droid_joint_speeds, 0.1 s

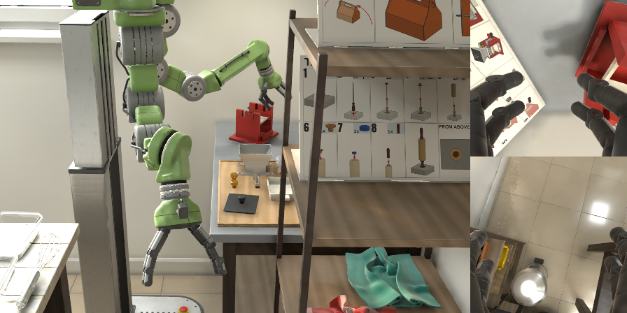R joints 75 5 55 56 148 104 -124, 238 -772 215, 13 -48 -87, -96 -29 2, 126, tips 18 -74 147, 18 74 147, -18 74 147, -18 -74 147. L joints 30 -14 62 68 37 -112 -15, 517 446 175, 36 20 -91, -88 39 -26, 57, tips 18 38 147, 18 -35 147, -18 -35 147, -18 35 146. Torso joints 825. Base. Camera 329 -1690 869, 1 92 -40, 100 0 2

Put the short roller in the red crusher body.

[0.00, 0.00, 0.00, 0.00, 0.00, 0.00, 0.00, 0.00, 0.000, 0.000, 0.000, 0.000, 0.000, 0.000, 0.000, 0.000, 0.000, 0.000, 0.000, 0.000, -0.43, -0.11, -0.10, 0.07, -0.18, 0.52, 0.52, 0.58, 0.000, 0.026, 0.000, 0.000, 0.000, 0.000, 0.000, 0.000, 0.000, 0.000, 0.000, 0.000, 0.000, 0.000, 0.000, 0.00]
